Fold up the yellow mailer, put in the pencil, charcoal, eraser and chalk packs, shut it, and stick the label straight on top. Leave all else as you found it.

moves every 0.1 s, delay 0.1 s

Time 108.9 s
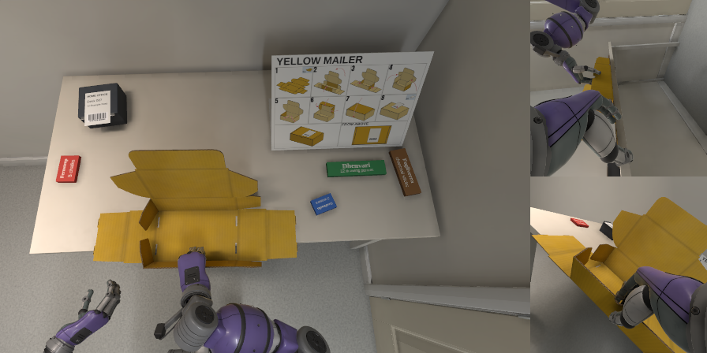C572 R452717257497599513475486596009t515535625i521559626m504559625r488559622e522710206 L386733241489549586404518478059t515490625i521416626m504416626r487415621e362692125

Rt500506500i500499500m500495500r500494500
Rt500506500m500495500r500494500
Rt500502499m500495500
Rt500508497i499493498m500499499r500496499
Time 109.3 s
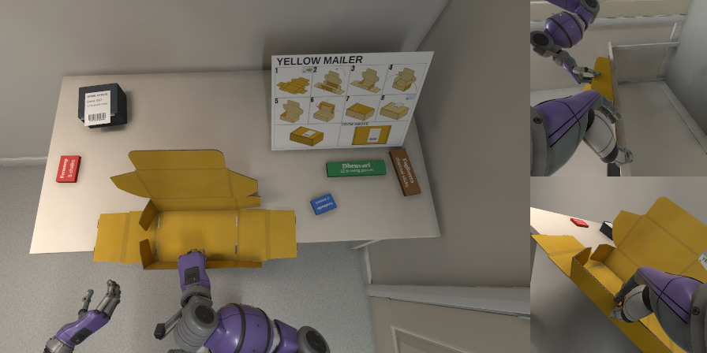C572 R452716257497599513475486596001t515540625i521558626m504554626r488551622e522710206 L386733241489549586404518478059t515490625i521416626m504416626r487415621e362692125

Rt502520492i499485495m500496497
R500500500t504531484i499479491m501493495
R500500501499500500500t504533482i499479490m501492495
R500500505495500499500t504532483i500479490r501496498
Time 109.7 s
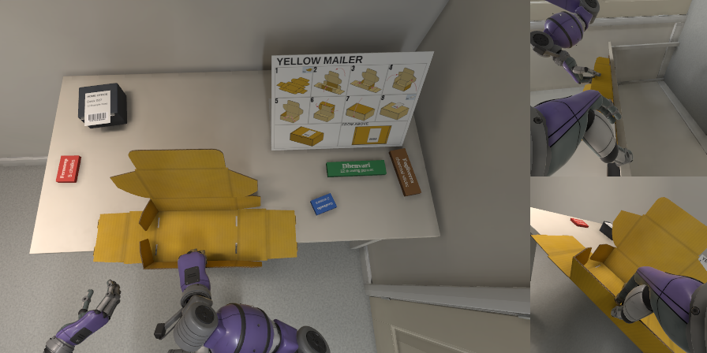C572 R452717257497599513475487596000t515543624i516555625m504553624r487550621e522710207 L386733241489549586404518478059t515490625i521416626m504416626r487415621e362692125

R500500510490500497500t504531484m500491496r501495498
R499500513488500497500e487492522
R498500512488500497500t501531483m500493496r500497499e488491520
R499500508492500498500
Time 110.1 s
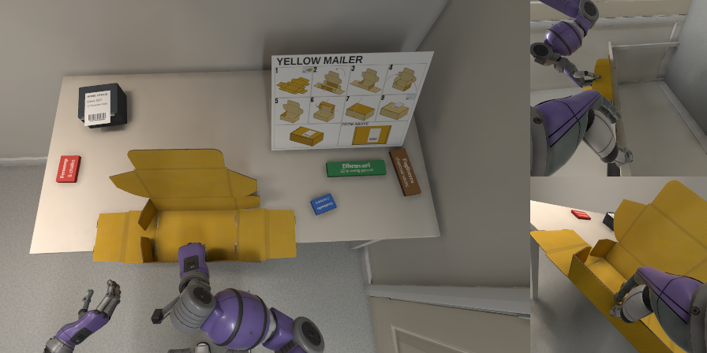C572 R452716261500600497475503597000t518542624i523555626m504552624r488548621e517707214 L386733241489549586404518478059t515490625i521416626m504416626r487415621e362692125

hold
hold
hold
R500501495
